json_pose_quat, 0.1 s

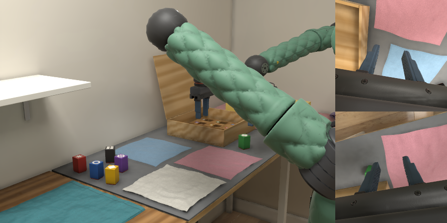R 485 -216 157, 0 0 -100, 0 100 0, 45. L 705 -196 156, 0 0 -100, 1 100 0, 45. Base. Camera -112 1105 564, 59 -77 -25, -80 -60 -1
{"right": {"position": [0.485, -0.216, 0.157], "rotation": [0.001, -0.002, -1.000, 0.002], "gripper": 0.045}, "left": {"position": [0.705, -0.196, 0.156], "rotation": [0.002, -0.003, -1.000, 0.000], "gripper": 0.045}, "base": [0.000, 0.000, 0.000]}

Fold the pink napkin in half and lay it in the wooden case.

{"right": {"position": [0.476, -0.216, 0.122], "rotation": [0.002, -0.012, -1.000, 0.001]}, "left": {"position": [0.697, -0.208, 0.121], "rotation": [0.001, -0.016, -1.000, -0.001]}}
